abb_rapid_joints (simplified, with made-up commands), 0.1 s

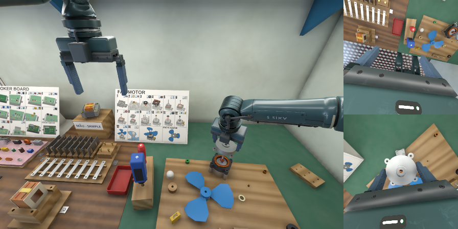R joints 101 33 -112 93 -103 74 93, 553 -193 177, 29 -19 -94, -51 -86 2, 79. L joints 137 36 -116 86 126 -97 44, 459 205 440, 0 0 -100, 0 -100 0, 110. Torso joints 438. Base. Camera 118 4 587, 84 4 -54, 5 -100 0
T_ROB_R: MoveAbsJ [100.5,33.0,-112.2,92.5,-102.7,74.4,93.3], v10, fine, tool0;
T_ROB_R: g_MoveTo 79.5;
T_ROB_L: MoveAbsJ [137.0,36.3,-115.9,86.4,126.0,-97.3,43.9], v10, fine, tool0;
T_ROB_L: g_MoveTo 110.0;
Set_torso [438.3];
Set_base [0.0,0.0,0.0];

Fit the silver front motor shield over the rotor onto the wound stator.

T_ROB_R: MoveAbsJ [99.7,33.0,-112.6,91.9,-103.4,73.6,93.2], v60, fine, tool0;
T_ROB_R: g_MoveTo 70.5;
T_ROB_L: MoveAbsJ [137.0,36.3,-115.9,86.5,126.0,-97.3,43.9], v10, fine, tool0;
